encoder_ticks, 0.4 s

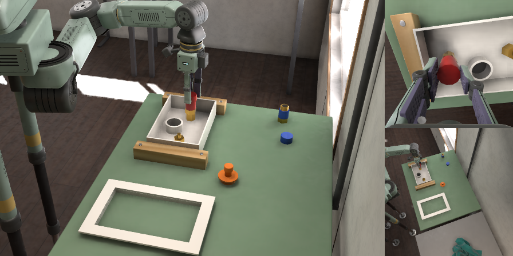R joints -89 96 73 121 76 102 167, 577 185 94, 0 0 -100, -37 -93 0, 34. Torso joints 613. Base. Camera 555 -1062 827, 2 82 -57, 100 -2 1
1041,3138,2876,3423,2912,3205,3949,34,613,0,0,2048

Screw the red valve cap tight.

1032,3167,2891,3422,2896,3177,3686,46,613,0,0,2048
